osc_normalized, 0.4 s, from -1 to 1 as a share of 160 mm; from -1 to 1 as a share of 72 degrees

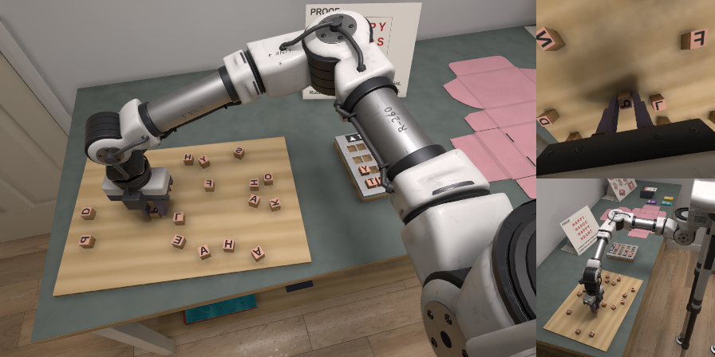R 610 369 34, 0 0 -100, -23 -97 0, 25. Base. Camera 244 208 612, 55 -13 -83, -24 -97 0

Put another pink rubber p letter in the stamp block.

[0.000, 0.000, 0.028, 0.000, 0.000, 0.000, 1.00, 0.000, 0.000, 0.000]
